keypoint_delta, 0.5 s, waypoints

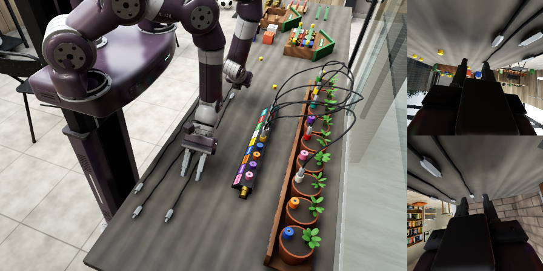R -38 677 545, -26 71 -66, 93 -1 -37, 36. L 160 677 1032, 25 71 65, -93 0 36, 36. Base. Camera 742, 0 69 73, 100 0 0

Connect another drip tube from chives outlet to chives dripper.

R499499505500499499500499499 L499501505500499499500499499 B457582501
